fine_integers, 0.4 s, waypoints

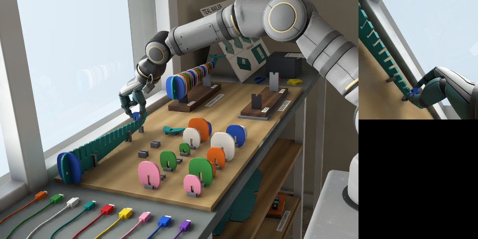R 667 -129 69, 1 -24 -97, 100 0 1, 7, tips 13 26 104, 13 54 106, 5 38 53. Base. Camera 52 847 457, 42 -84 -34, -90 -43 -6
66698,-12915,6907,20861,20938,-2401,741,1264,2569,10449,1259,5385,10565,544,3754,5316,0,0,0

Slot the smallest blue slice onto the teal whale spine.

66690,-12873,6352,20874,20928,-2410,0,1374,3925,10059,1469,4083,10164,543,3756,5307,-3,-14,-1
